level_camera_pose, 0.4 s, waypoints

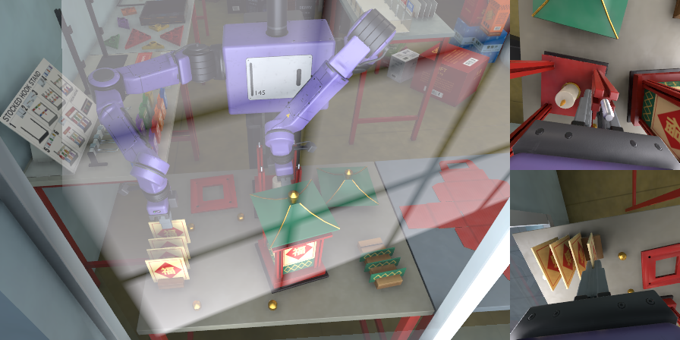R -277 833 661, 0 100 0, -8 0 100, 2. L 65 857 815, 11 99 0, 5 0 -100, 16. Base. Camera 971, -3 69 72, 100 4 0
R431708415500600500492500600002 L516714454511599500505500400016 B500500500

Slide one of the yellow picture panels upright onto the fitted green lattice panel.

R462684429501600500493500600000 L522684452511599501505500400016
